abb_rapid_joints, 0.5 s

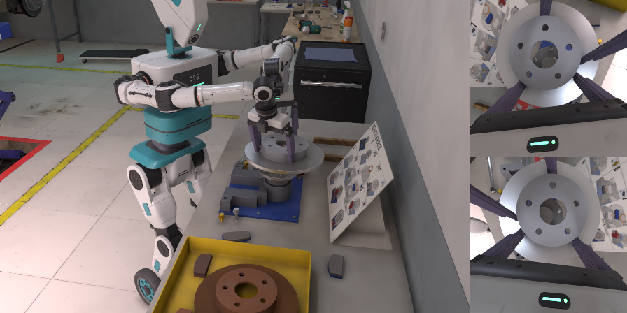R joints 102 12 -90 48 -69 89 -57, 601 -49 221, -1 28 -96, 100 8 1, 128. L joints 112 22 -100 88 -80 77 35, 540 46 219, 24 -13 -96, -49 -87 0, 128. Torso joints 356. Base. Camera 1407 -1108 909, -60 65 -47, 73 68 0
T_ROB_R: MoveAbsJ [101.6,11.6,-90.5,47.8,-69.3,89.5,-57.1], vmax, fine, tool0;
T_ROB_R: g_MoveTo 128.0;
T_ROB_L: MoveAbsJ [111.5,22.3,-99.6,87.8,-79.5,76.7,35.4], vmax, fine, tool0;
T_ROB_L: g_MoveTo 128.0;
Set_torso [355.8];
Set_base [0.0,0.0,0.0];

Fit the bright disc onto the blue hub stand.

T_ROB_R: MoveAbsJ [100.8,14.8,-87.9,56.0,-65.9,86.5,-54.4], vmax, fine, tool0;
T_ROB_L: MoveAbsJ [112.8,23.1,-99.3,93.3,-83.7,72.1,40.2], vmax, fine, tool0;
T_ROB_L: g_MoveTo 125.8;
Set_torso [357.3];
